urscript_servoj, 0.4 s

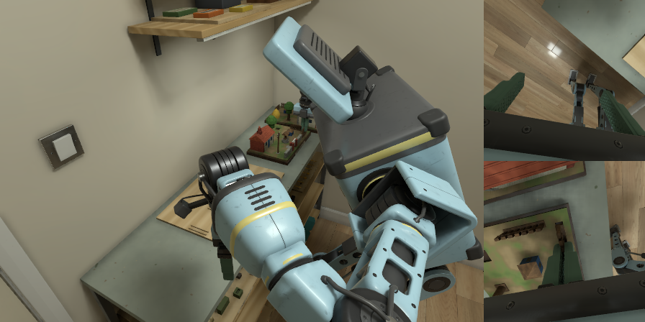R joints 118 132 -97 121 -94 83 -75, 165 -603 60, 0 0 -100, -91 42 0, 3. L joints 145 64 -94 120 110 -102 58, 408 301 243, -1 0 -100, 0 -100 0, 110. Torso joints 378. Base. Camera 330 702 741, 10 -82 -56, -100 -9 -4
servoj([2.0638, 2.2965, -1.6964, 2.1198, -1.6350, 1.4506, -1.3081]) # right
rq_move(247) # right
servoj([2.5304, 1.1189, -1.6330, 2.0960, 1.9218, -1.7731, 1.0082]) # left
rq_move(0) # left
set_torso([0.378])
set_base([0.000, 0.000, 0.0000])

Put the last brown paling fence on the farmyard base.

servoj([2.0622, 2.2947, -1.7055, 2.1192, -1.6387, 1.4396, -1.3068]) # right
rq_move(255) # right
servoj([2.5316, 1.1182, -1.6322, 2.0954, 1.9224, -1.7742, 1.0085]) # left
